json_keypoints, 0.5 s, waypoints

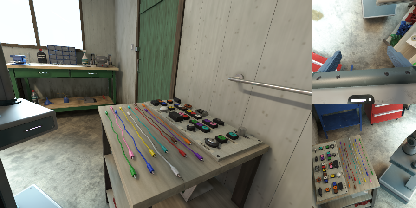R 290 -206 316, 0 0 -100, 0 100 0, 110. Base. Camera 786 -81 318, -42 85 -31, 88 46 7
{"arm": {"points": [289.7, -206.2, 435.8, 289.8, -271.2, 315.8, 289.8, -141.2, 315.8]}, "base": [0.0, 0.0, 0.000]}

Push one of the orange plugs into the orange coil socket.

{"arm": {"points": [290.6, -205.2, 435.8, 290.6, -270.2, 315.8, 290.6, -140.2, 315.8]}, "base": [60.8, 7.6, 0.261]}
